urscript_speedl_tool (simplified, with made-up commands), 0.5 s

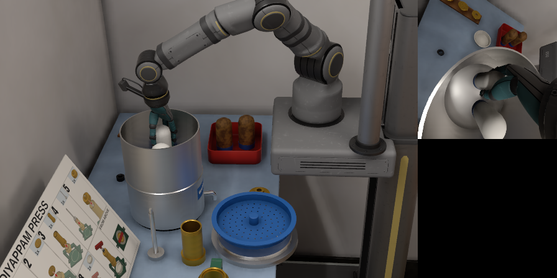R -179 840 1353, -30 87 -39, 55 49 67, 51, tips 12 35 104, 20 99 100, 4 99 104. Base. Camera 1780, -3 53 85, 100 5 0

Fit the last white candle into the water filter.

speedl(in_tool([-0.001, 0.001, -0.002, 0.00, 0.00, 0.00]), a=5)
rq_move(0)
set_thumb([-0.011, -0.088, 0.026])
set_index([0.011, 0.037, -0.020])
set_middle([-0.004, 0.066, -0.023])
set_base([0.000, 0.000, 0.000])
